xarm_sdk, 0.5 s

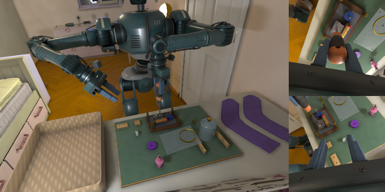R 411 -214 231, 22 69 -69, 95 -31 0, 41. L 376 -14 201, 0 1 -100, 97 26 0, 30. Base. Camera 993 -201 590, -82 15 -55, 23 97 -7
right.set_servo_cartesian([411.0, -214.1, 230.5, 180.0, -46.1, 72.3])
right.set_gripper_position(319)
left.set_servo_cartesian([375.7, -13.8, 200.6, 180.0, -0.4, 104.8])
left.set_gripper_position(233)
base.move(0.0, 0.0, 0.0)

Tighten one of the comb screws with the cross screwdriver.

right.set_servo_cartesian([411.2, -214.1, 230.5, 180.0, -46.1, 72.2])
left.set_servo_cartesian([376.1, -11.9, 203.3, 179.5, -0.2, 150.1])
left.set_gripper_position(0)
